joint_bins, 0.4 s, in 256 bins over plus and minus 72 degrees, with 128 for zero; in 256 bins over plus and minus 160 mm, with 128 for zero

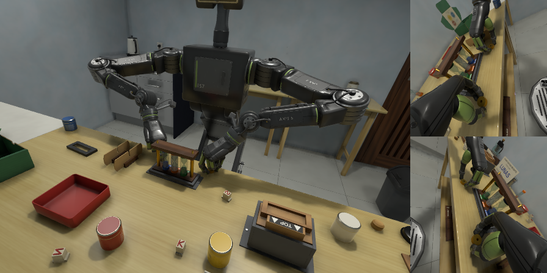R joints 76 57 -101 134 46 -48 40, 348 -106 15, -1 0 -100, 64 77 -1, 21, tips 15 27 125, 23 63 125, 6 64 125, -10 43 55, -22 42 50. L joints 81 59 -105 131 55 -42 29, 352 115 17, -2 -1 -100, -56 83 1, 21, tips 14 -30 124, 24 -67 125, 6 -64 126, -10 -43 56, -22 -42 51. Torso joints 365. Base. Camera 913 278 466, -83 -29 -48, -37 93 7

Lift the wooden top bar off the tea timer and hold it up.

140 133 134 135 145 121 125 92 128 124 127 128 133 128 128 133 128 128 127 133 128 127 132 136 130 135 136 136 117 137 127 128 140 128 128 118 128 128 116 128 128 130 132 128 130 132 128 128 128 128
